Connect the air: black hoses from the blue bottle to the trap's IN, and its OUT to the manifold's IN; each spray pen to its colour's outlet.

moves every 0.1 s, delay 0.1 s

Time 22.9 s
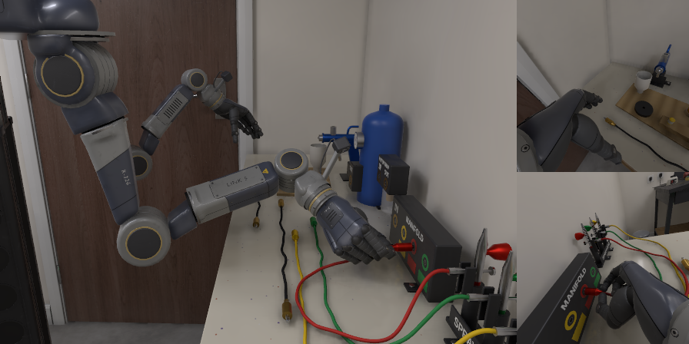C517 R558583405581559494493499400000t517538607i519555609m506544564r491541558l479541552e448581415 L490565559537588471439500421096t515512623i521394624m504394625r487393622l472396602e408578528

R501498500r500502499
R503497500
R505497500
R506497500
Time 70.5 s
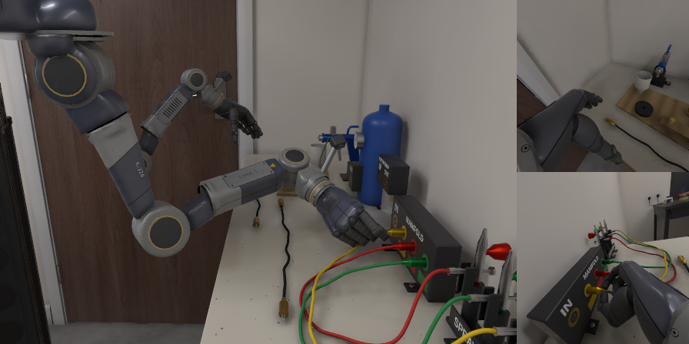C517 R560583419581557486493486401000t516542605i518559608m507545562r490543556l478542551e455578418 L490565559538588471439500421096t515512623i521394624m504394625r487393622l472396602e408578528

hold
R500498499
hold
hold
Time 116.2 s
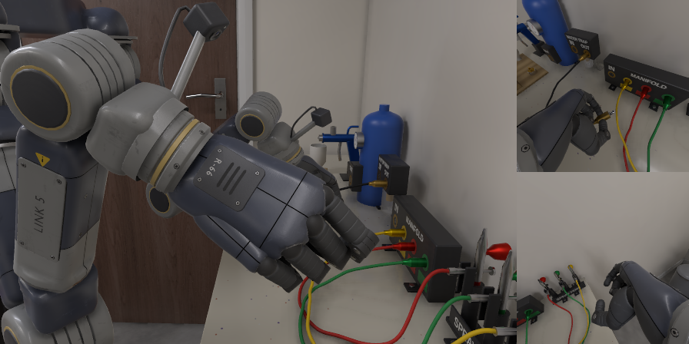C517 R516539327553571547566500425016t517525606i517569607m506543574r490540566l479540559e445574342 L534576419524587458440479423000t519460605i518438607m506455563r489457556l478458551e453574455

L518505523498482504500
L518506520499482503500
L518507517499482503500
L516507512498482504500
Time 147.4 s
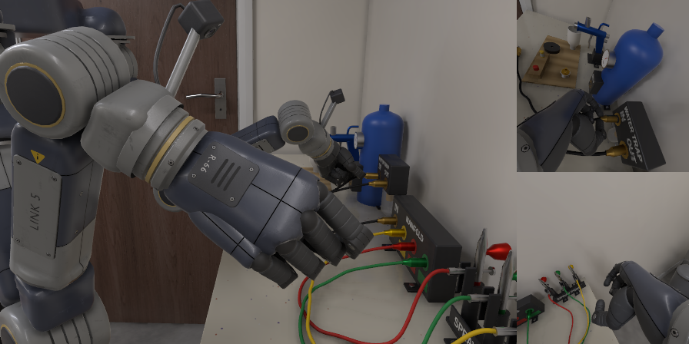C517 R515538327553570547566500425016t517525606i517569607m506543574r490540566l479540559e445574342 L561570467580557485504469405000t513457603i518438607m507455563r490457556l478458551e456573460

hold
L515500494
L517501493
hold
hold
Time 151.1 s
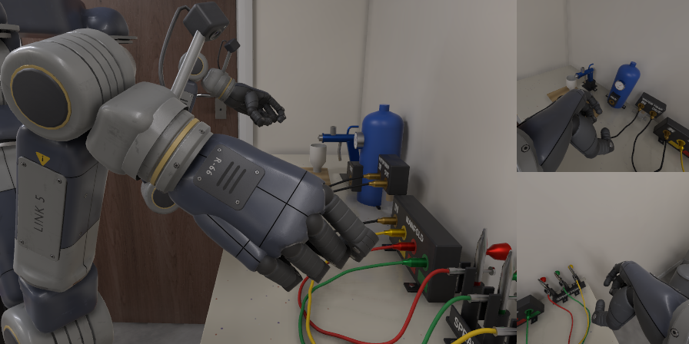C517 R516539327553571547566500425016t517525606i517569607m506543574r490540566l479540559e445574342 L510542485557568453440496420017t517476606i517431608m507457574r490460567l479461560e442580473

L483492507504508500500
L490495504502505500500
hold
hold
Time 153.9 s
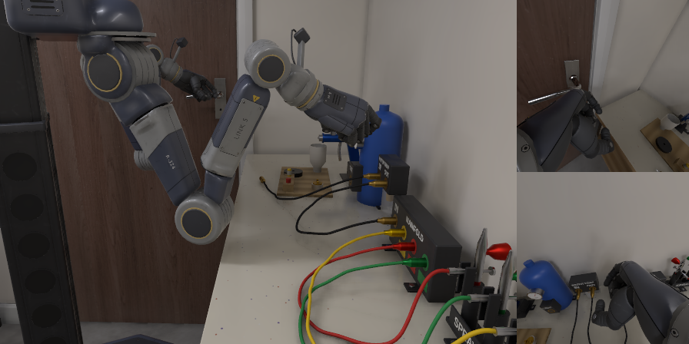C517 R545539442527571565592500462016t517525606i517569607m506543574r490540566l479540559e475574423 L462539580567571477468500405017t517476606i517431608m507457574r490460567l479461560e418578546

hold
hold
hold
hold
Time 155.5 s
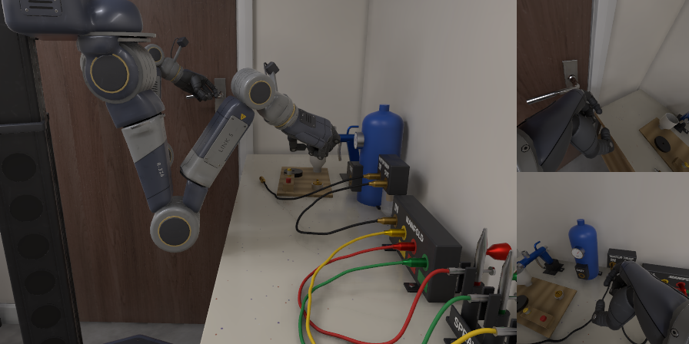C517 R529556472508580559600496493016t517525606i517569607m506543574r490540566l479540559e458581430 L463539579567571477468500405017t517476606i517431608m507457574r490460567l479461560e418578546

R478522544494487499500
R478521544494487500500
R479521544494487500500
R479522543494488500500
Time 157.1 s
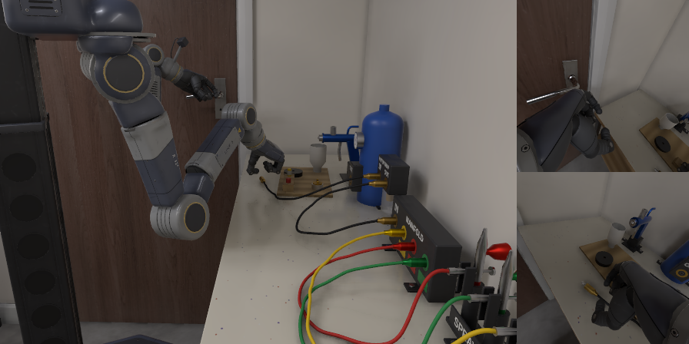C517 R502585525483593532588500547016t517525606i517569607m506543574r490540566l479540559e460581437 L463539579567571477468500405017t517476606i517431608m507457574r490460567l479461560e418578546

hold
hold
R500499498
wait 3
R499503503498500498500
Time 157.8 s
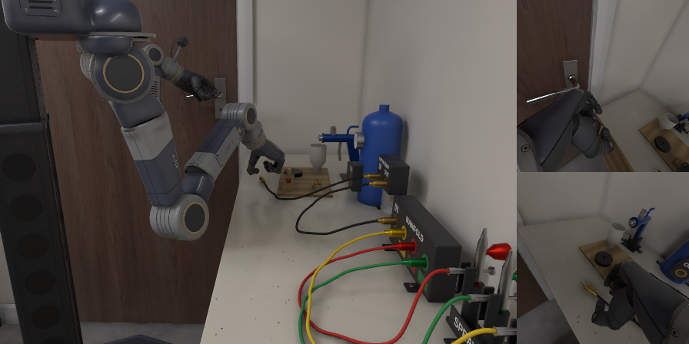C517 R502585525483593532588500547016t517525606i517569607m506543574r490540566l479540559e459581437 L463539579567571477468500405017t517476606i517431608m507457574r490460567l479461560e418578546

R498508507496500497500
R496513512494499497500
R496517514493499496500
R497516511495500497500
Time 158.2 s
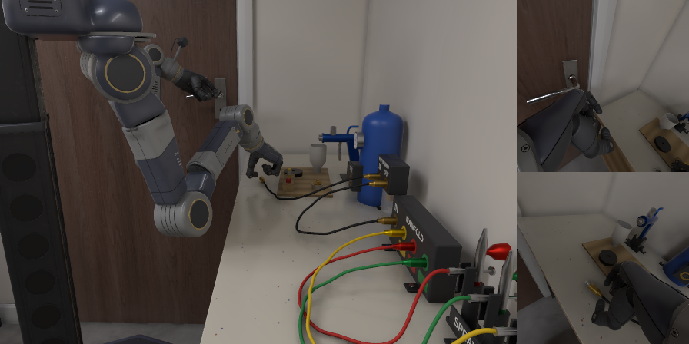C517 R502590529486596525588500547016t517525606i517569607m506543574r490540566l479540559e461580438 L463539579567571477468500405017t517476606i517431608m507457574r490460567l479461560e418578546

R498514505497500498500
R499509501
R499506500
hold
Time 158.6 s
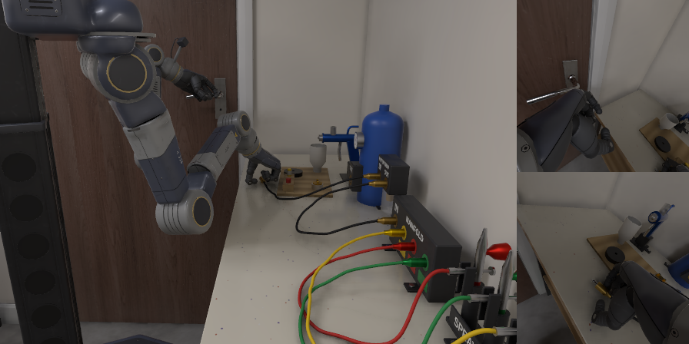C517 R501595531489597521588500548016t517525606i517569607m506543574r490540566l479540559e462580440 L463539579567571477468500405017t517476606i517431608m507457574r490460567l479461560e418578546

hold
R500501499t500500501
hold
Rt500503501i500496501
Rt500505500i500495500
Ri500495500
Ri501495500
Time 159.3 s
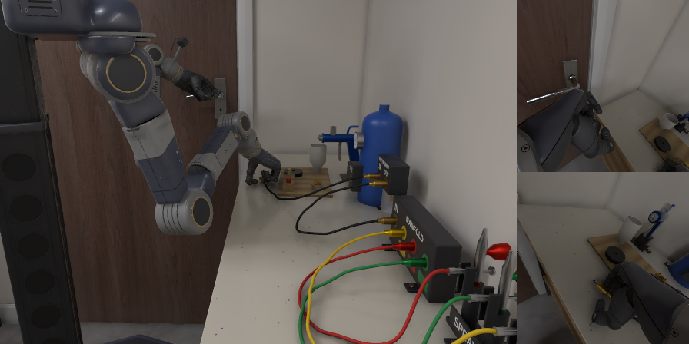C517 R501595531489597521588500548015t517525606i517567608m506543574r490540566l479540559e461580440 L463539579567571477468500405017t517476606i517431608m507457574r490460567l479461560e418578546

Ri501495500
Rt500502501i501495500
Rt500503501i500495500
Rt500504500i500495500
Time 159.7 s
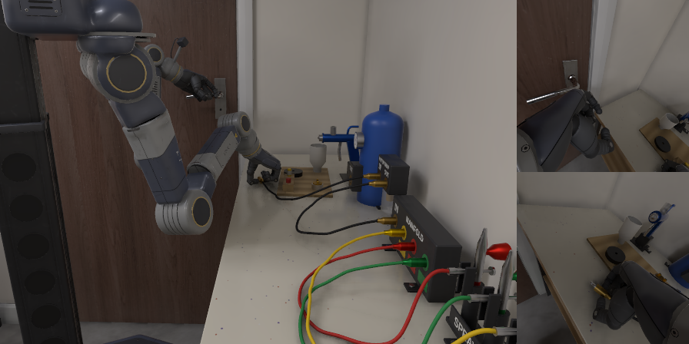C517 R501595531489597521588499548007t517530606i518560608m506543574r490540566l479540559e461580440 L463539579567571477468500405017t517476606i517431608m507457574r490460567l479461560e418578546

Rt500501500i500499500
Rt501511494i502489493m500500499r500500498l500500499
Rt503523487i505480485m500500497r500500497l500500497
Rt504529480i507474477m500500497
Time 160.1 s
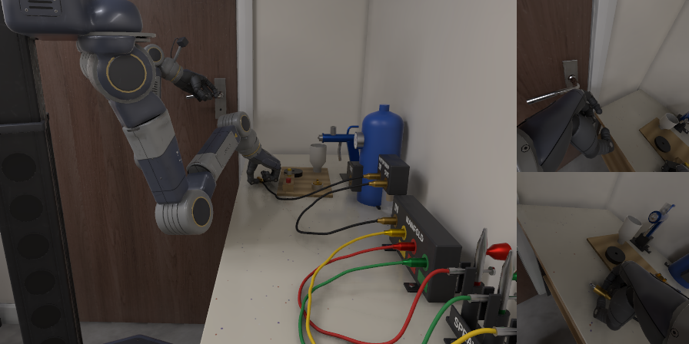C517 R501595531489597521588499548005t518531606i518558608m506543574r490540566l479540559e461580440 L463539579567571477468500405017t517476606i517431608m507457574r490460567l479461560e418578546

Rt503524485i505477482m500500497r500500497l501501498
Rt503521489i505478486m500500497r500500497l501501498
Rt503516492i504481489m500500497l501501498
R499500499t502513494i503484491m500500497r500500497l500500498
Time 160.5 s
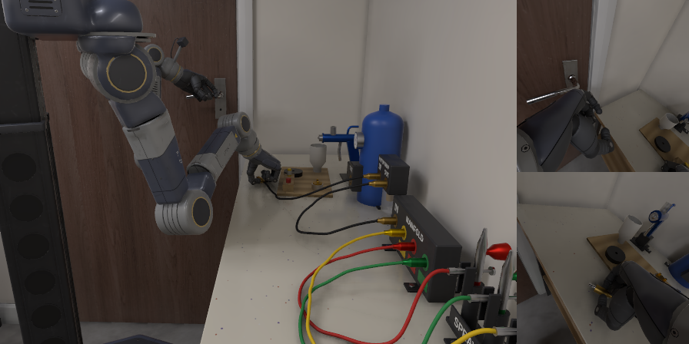C517 R501595531489597521588499547000t517535605i519557607m506543570r490540562l479540555e461580440 L463539579567571477468500405017t517476606i517431608m507457574r490460567l479461560e418578546

Rt502517491i504481488m500500497l500500498
R500500499t503520488i505478485m500500497r500501497l500500498
R499499499t504523486i506476482m500500497r500501497l500501498
R499498499t504525483i506474479
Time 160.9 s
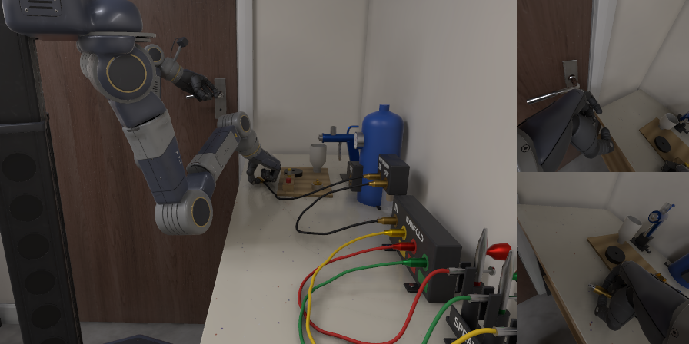C517 R501595531489597521588499548001t517535605i519558608m506543566r490540560l479541553e461580440 L463539579567571477468500405017t517476606i517431608m507457574r490460567l479461560e418578546

R499495499t503522487i505477483m500501498r500501498l500501498
R500491499500502499500t503518490i505480486m500501497r500501498
R500488499500504499500t502513493i503483490r500501498l500501498
R499485499500508500500t502512494i503485491m500501499r500501499l500500499
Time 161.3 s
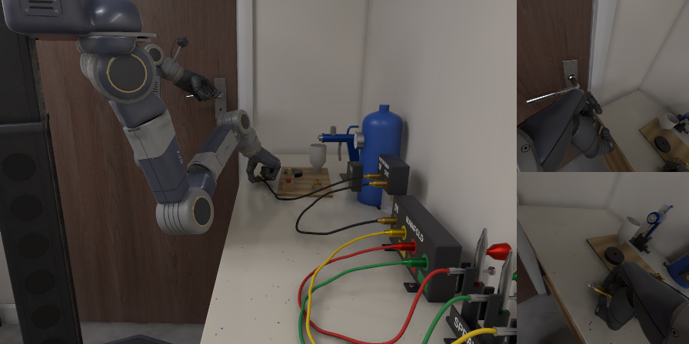C517 R501594531490597521589499546001t517535605i519557608m506544563r490541556l478542551e462580440 L463539579567571477468500405017t517476606i517431608m507457574r490460567l479461560e418578546

R500483499500511500500r500502500
R502483497500515500500
R504483495500517500500
R506484492500518500500
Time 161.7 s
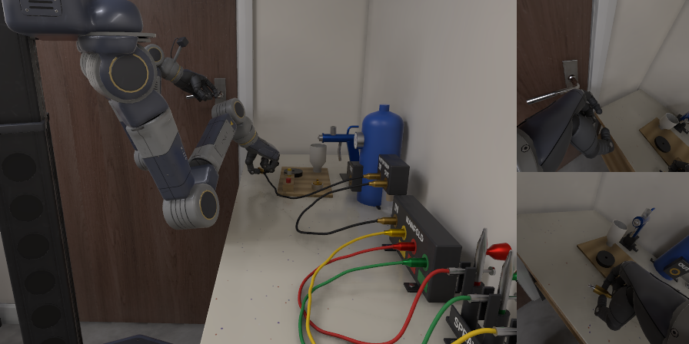C517 R502587530493597522595499531002t517534606i518558608m506545562r490543555l478542550e465578444 L463539579567571477468500405017t517476606i517431608m507457574r490460567l479461560e418578546

R509484489500518500500
R511485487500519500500
R511486486499519500500
R512488485499518500500
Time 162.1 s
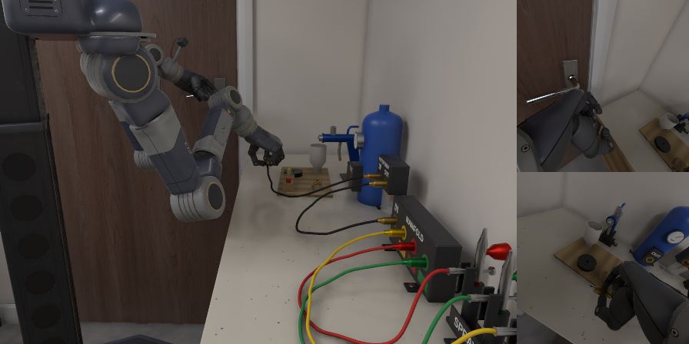C517 R505581527499597524600499508002t517534606i518558608m506545562r490543556l478542550e468576449 L463539579567571477468500405017t517476606i517431608m507457574r490460567l479461560e418578546

R514490485500518500500
R514494484500518500500
R514496484499519500500
R515498483499519500500i503484490m500500501l501500501
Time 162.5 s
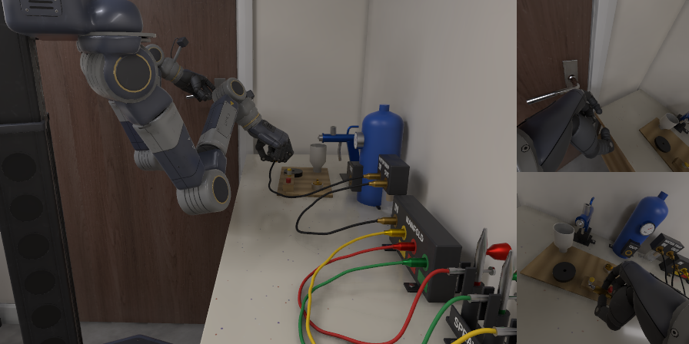C517 R512576520506597523597500476002t517534606i518558608m506545562r490543556l478542550e470573453 L463539579567571477468500405017t517476606i517431608m507457574r490460567l479461560e418578546

R516499483500518500500
R516500483500518500500
R516499483500519500500e501496507
R515499483500519500500e492498514
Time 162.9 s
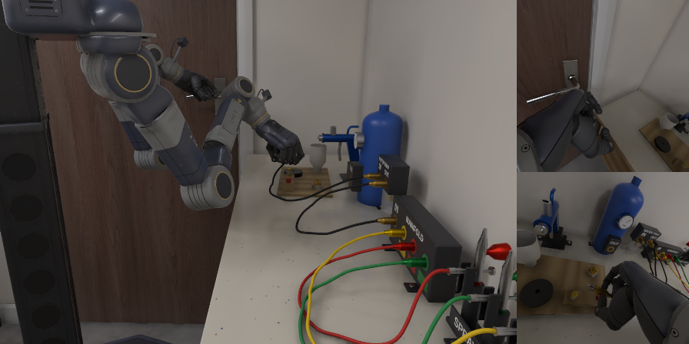C517 R519576514511597520588500453002t517534606i519558608m506545562r490543556l478542550e472572455 L463539579567571477468500405017t517476606i517431608m507457574r490460567l479461560e418578546

R515500483499518500500e486500518
R514502483499518500500t503514493i503483488e487499518
R515503484500518500500t503512494i503484489e491496516
R515504484500518500500i503484489e495494514
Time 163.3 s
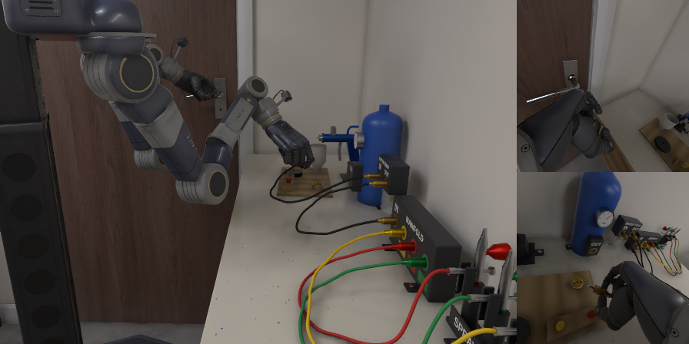C517 R527576506516598515569500428002t517534606i519557608m506545563r490544556l478542550e467571462 L463539579567571477468500405017t517476606i517431608m507457574r490460567l479461560e418578546

R515505484499519500500e498493513
R514506486499519499500e500492514
R513506489500518499500e502490514
R512505492500518500500e503488516
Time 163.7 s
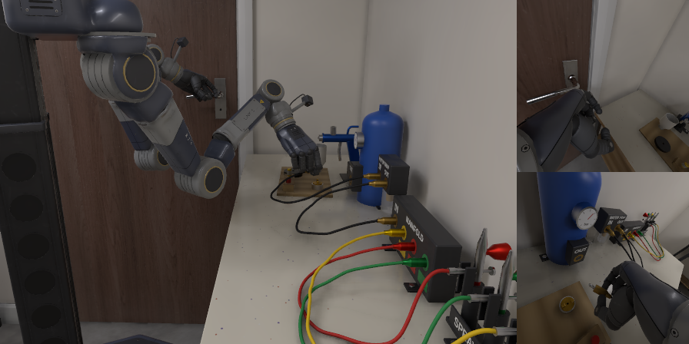C517 R533578500519598510549500413002t518534606i518557608m506545563r490544556l478542550e466568468 L463539579567571477468500405017t517476606i517431608m507457574r490460567l479461560e418578546

R512505495500518500500e505485518
R511505498500518500500e507482518
R510504499500518500500e508480517
R508504499500516500500e509481515
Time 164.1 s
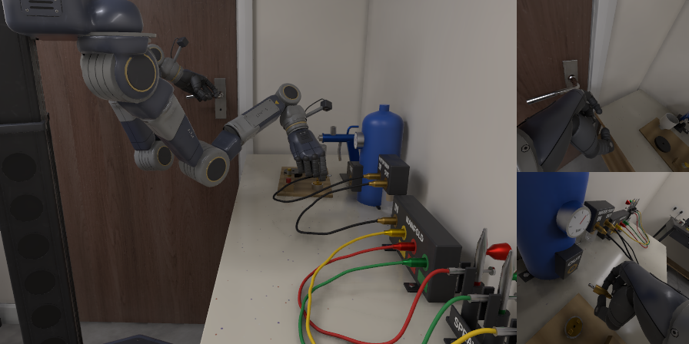C517 R539581497521598504520499402002t518534606i518557608m506545563r490544556l478542550e468562475 L463539579567571477468500405017t517476606i517431608m507457574r490460567l479461560e418578546

R507503499500513500500e509484511
R506502498500510499500e508487507
R503501498500506499500
R501500499500503500500
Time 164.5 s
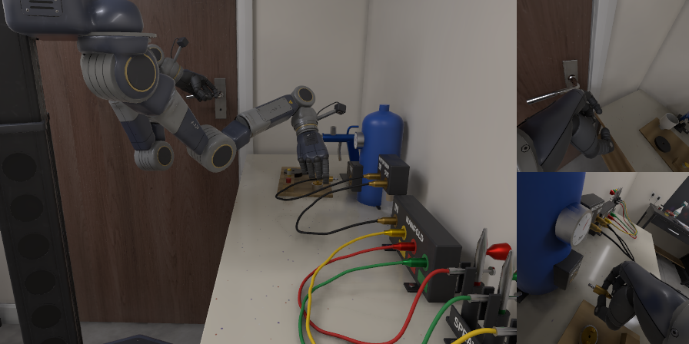C517 R543583497522598499499499400002t518534606i518557608m506545563r490544556l478542550e471555480 L463539579567571477468500405017t517476606i517431608m507457574r490460567l479461560e418578546

hold
hold
R502499499
R505499499501499501500
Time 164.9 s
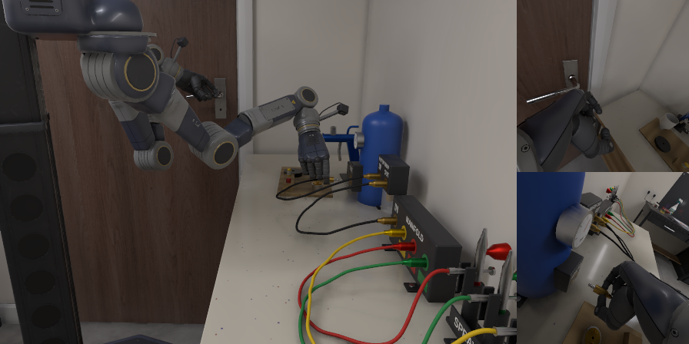C517 R543583497521598498496499400002t518534606i518557608m506545563r490544556l478542550e472554481 L463539579567571477468500405017t517476606i517431608m507457574r490460567l479461560e418578546

R509499498501498501500
R512499498501497501500
R512499498501498501500
R511499499500498501500
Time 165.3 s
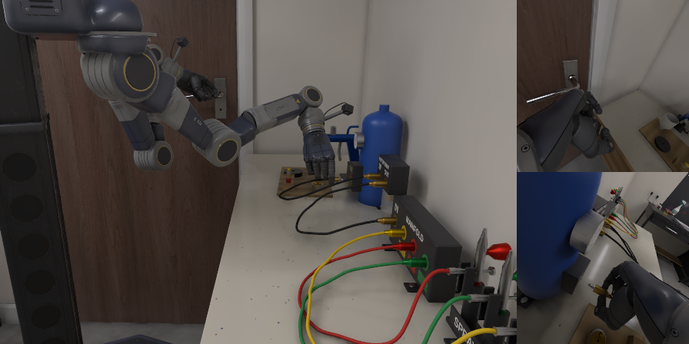C517 R547583497520598500499500400002t518534606i518557608m506545563r490544556l478542550e475552481 L463539579567571477468500405017t517476606i517431608m507457574r490460567l479461560e418578546

R509500499500499501500
R507499499
R504499499
R503499499
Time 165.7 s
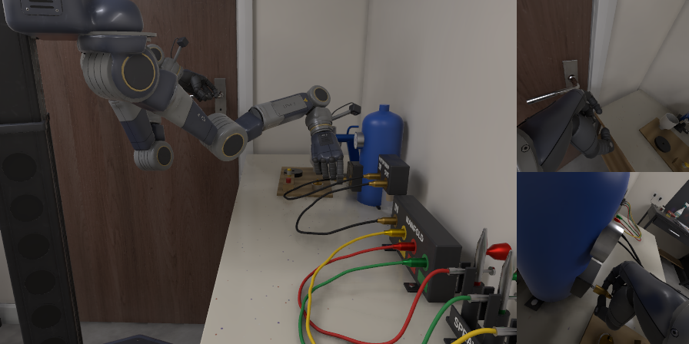C517 R551583497519598500501500400002t518534606i518557608m506545563r490544556l478542550e478548481 L463539579567571477468500405017t517476606i517431608m507457574r490460567l479461560e418578546

Rt502515492i504482486
Rt503519490i505479484
Rt503521488i505477482
Rt504524485i506475479
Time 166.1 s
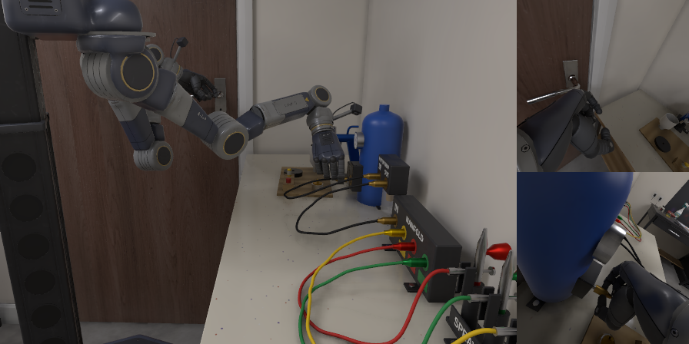C517 R552583497519598500500500400002t517534606i519557608m506545563r490544556l478542550e479548481 L463539579567571477468500405017t517476606i517431608m507457574r490460567l479461560e418578546

Rt505527482i507473476
Rt505528481i507473475
Rt505527482
R502499499
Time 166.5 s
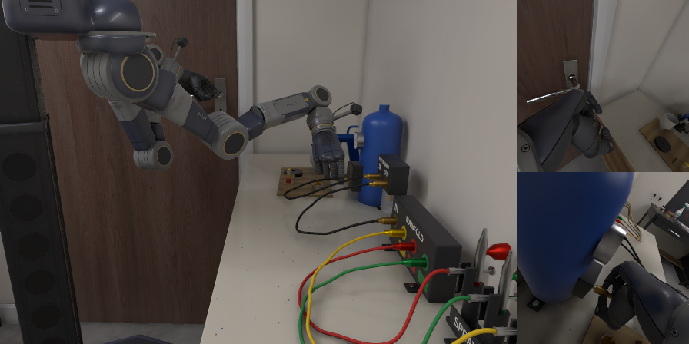C517 R552583497519598500500500400001t517535605i518557607m506545563r490544556l478542550e479548481 L463539579567571477468500405017t517476606i517431608m507457574r490460567l479461560e418578546

R504499498
R506499498
R506498499
R504497500
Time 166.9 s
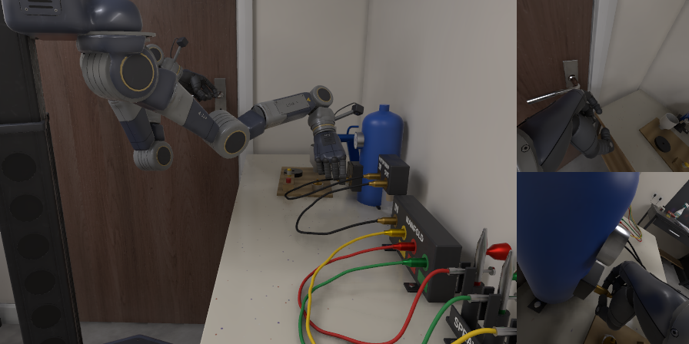C517 R553583497518598500500500400001t517535605i518558607m506545563r490544556l478542550e479547481 L463539579567571477468500405017t517476606i517431608m507457574r490460567l479461560e418578546

R505498501
R505499501
R505500500
R506500499
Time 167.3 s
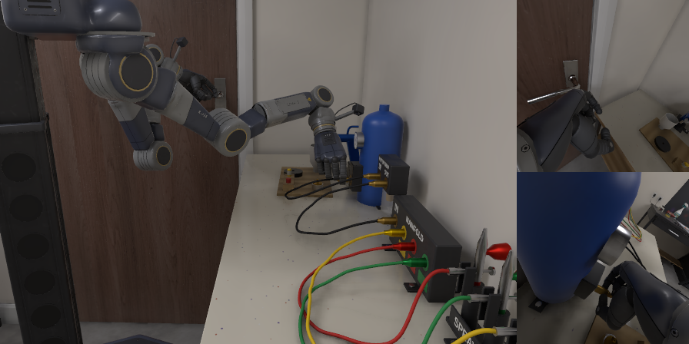C517 R553583497518598500500500400001t516536605i518558607m506545563r490544556l478542550e480546481 L462539579567571477468500405017t517476606i517431608m507457574r490460567l479461560e418578546

R506498499
R506497499
R503498498
R500498498
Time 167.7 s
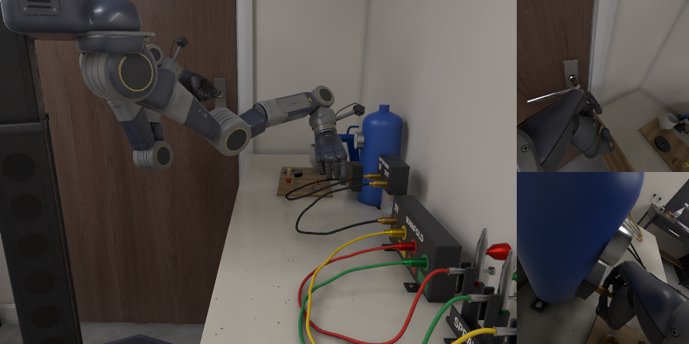C517 R553583497518598500500500400001t516536605i518559607m506545563r490544556l478542550e480546481 L462539579567571477468500405017t517476606i517431608m507457574r490460567l479461560e418578546

hold
hold
hold
Rt504519489i505478484
R500498498500500499500t501506498i501492497
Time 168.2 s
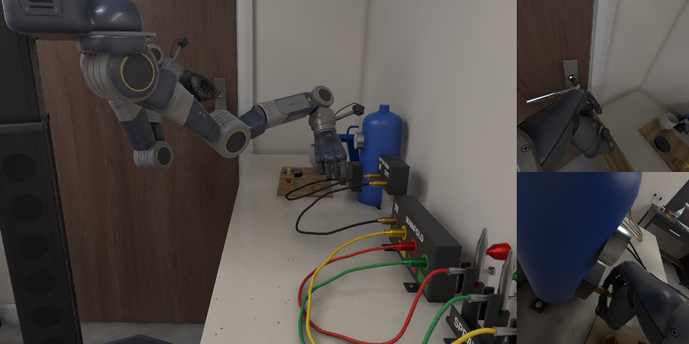C517 R553583497519598500500500400001t517536605i518558607m506545563r490544556l478542550e480547481 L463539579567571477468500405017t517476606i517431608m507457574r490460567l479461560e418578546

R500499499500500498500t500499500i500501500
R499499499500500496500t500498500i500502500
R497500499500501490500t500497499i500502499
R494500499500501484500t500496501i500502499
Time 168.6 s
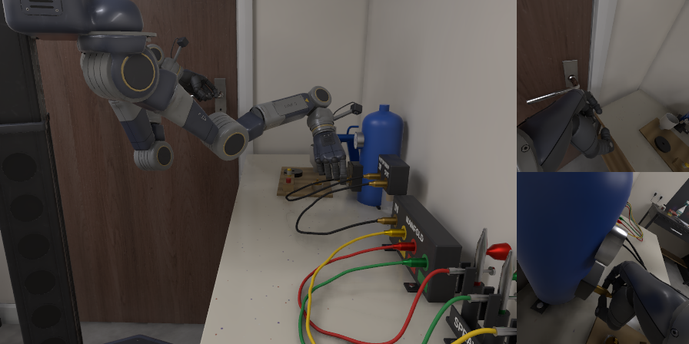C517 R553583497524597500500500400005t516533606i518561608m506545563r490544556l478542550e479548481 L463539579567571477468500405017t517476606i517431608m507457574r490460567l479461560e418577546

R492500499499501481500t500497500i500502499
R492501499499502481500t500499500
R493502499500502481500t501500500i500502501m500499505r500500503l500499501
R494501499500502481500m500499506r500498506l501498505
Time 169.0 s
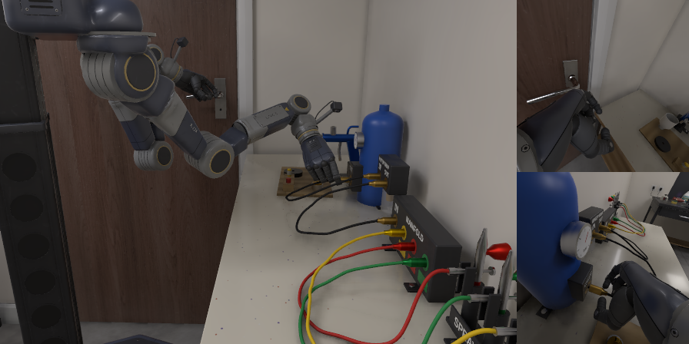C517 R551583497549587498498500400009t516530605i518563607m506545563r490543556l478542550e470558478 L463539579567571477468500405017t517476606i517431608m507457574r490460567l479461560e418578546

R494501499499502481500t501499501m500500506r500496505l500498504
R494501500499501481500m500500506r500498505l500499506
R496501499500501481500m500499505r500500503l500499504
R498500499500502482500m500499504r500501503l501499504
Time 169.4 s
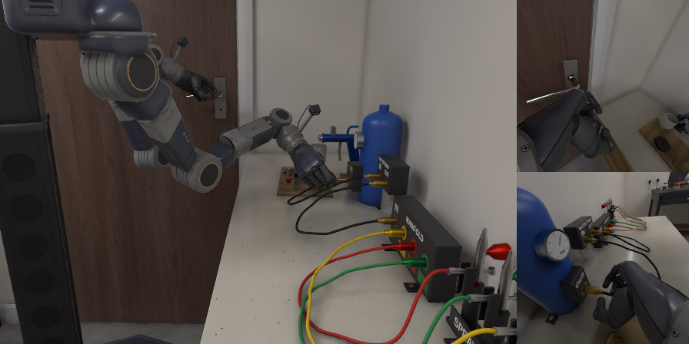C517 R550583497572569497495500400010t517529606i518564608m506544571r490540563l478540557e463566472 L463539579567571477468500405017t517476606i517431608m507457574r490460567l479461560e418578546

R500500499500501489500r500500502l500500502
Rr499500502l500500501
Rr499499502
Rr500499502
Rt500501500i500499500
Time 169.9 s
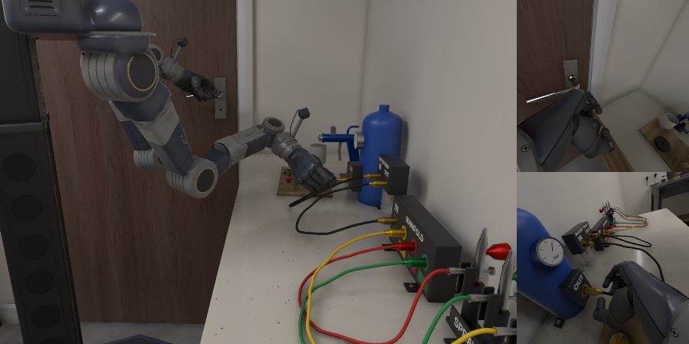C517 R550583497581559496494501400009t517529606i518564608m506543574r490540566l478539559e461569470 L463539579567571477468500405017t517476606i517431608m507457574r490460567l479461560e418578546

R500500498500501500500t500505500i500495500
R499500498499501500500r500501500
R499500498t500504500i500495500
Ri501495500
Ri501495500
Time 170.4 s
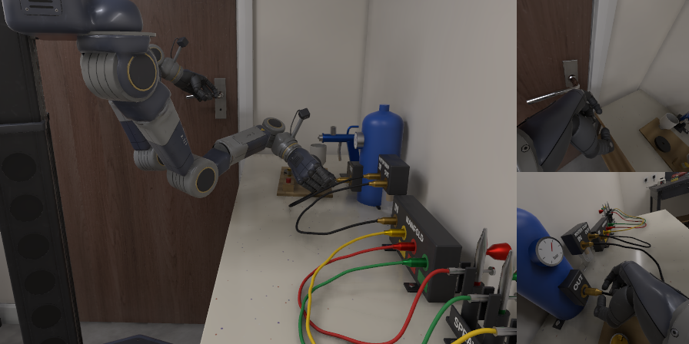C517 R550583497581559495494500400002t517534607i518559608m506543574r490540566l478539559e461569470 L463539579567571477468500405017t517476606i517431608m507457574r490460567l479461560e418578546

Rt500502500i501495500
Rt500503500
Rt500503500i500500499
R500500499t501507496i501492495r500500499
Rt503519487i504481486m500500497r500500497l501501498
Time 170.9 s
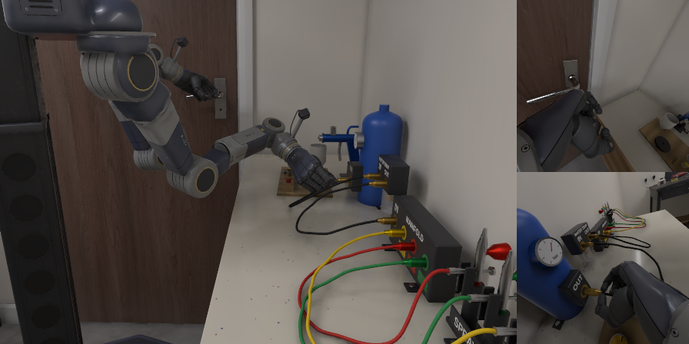C517 R550583497581559495493500400000t517536607i519555608m506543574r490540566l478539559e461569470 L463539579567571477468500405017t517476606i517431608m507457574r490460567l479461560e418578546

Ri504481487
Rm500500497r500500497l501500497
Rt503519487i505480486m500500497r500500497l500500498
Rt503520486i505479485m500500497r500500497l500500498
Rt503521485m500500497r500500497l500500498
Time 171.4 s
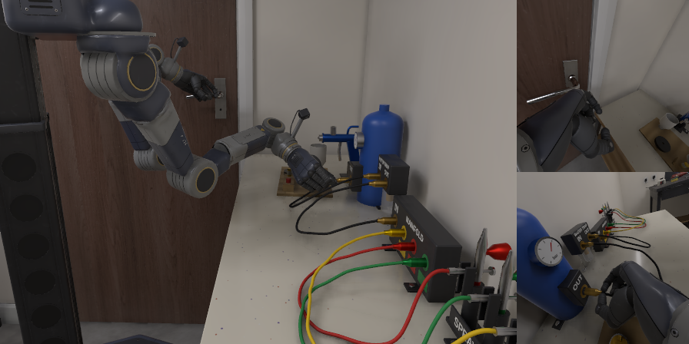C517 R550583496581559495493500400000t517537607i519554608m507543569r490540562l479540556e461569470 L463539579567571477468500405017t517476606i517431608m507457574r490460567l479461560e418578546

Rt503522484i505478483m500500497r500501498l500501498
hold
Rt504523483i506477482m500501498r500501499l500501499
hold
Rt504524482i506476481r500501499l500500499
R501500499t504525481i506476480
R502499499
R503498499t504526480i506475479r499500499
